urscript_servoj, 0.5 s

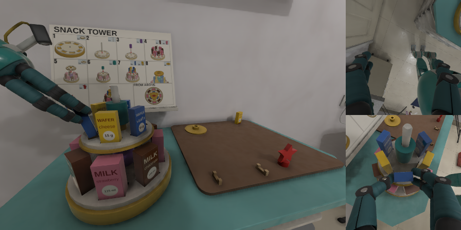R joints 123 7 -111 54 -68 106 55, 485 -23 199, -3 -65 -76, -99 -7 9, 31, tips 0 -24 145, 12 24 146, -12 24 146. L joints 93 102 -52 126 -60 101 -38, 312 325 322, 0 0 -100, 0 -100 0, 126, tips 0 75 145, 12 -74 147, -12 -74 147. Torso joints 470. Base. Head -35 18. Camera 184 -53 264, 78 -54 -31, -57 -82 0
servoj([2.1408, 0.1221, -1.9341, 0.9370, -1.1907, 1.8473, 0.9564]) # right
rq_move(193) # right
set_thumb([0.000, -0.024, 0.145]) # right
set_index([0.012, 0.024, 0.146]) # right
set_middle([-0.012, 0.024, 0.146]) # right
servoj([1.6218, 1.7889, -0.9053, 2.2022, -1.0543, 1.7660, -0.6700]) # left
rq_move(0) # left
set_thumb([0.000, 0.075, 0.145]) # left
set_index([0.012, -0.074, 0.147]) # left
set_middle([-0.012, -0.074, 0.147]) # left
set_torso([0.470])
set_base([0.000, 0.000, 0.0000])
set_head([-0.6070, 0.3138])

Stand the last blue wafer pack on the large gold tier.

servoj([2.1733, 0.2927, -1.8882, 1.1997, -1.1961, 1.6785, 1.0929]) # right
rq_move(223) # right
set_thumb([0.000, -0.013, 0.142]) # right
set_index([0.012, 0.014, 0.143]) # right
set_middle([-0.012, 0.015, 0.144]) # right
servoj([1.6209, 1.7895, -0.9058, 2.2013, -1.0548, 1.7655, -0.6715]) # left
set_base([0.000, 0.000, 0.0001])
set_head([-0.6048, 0.3139])
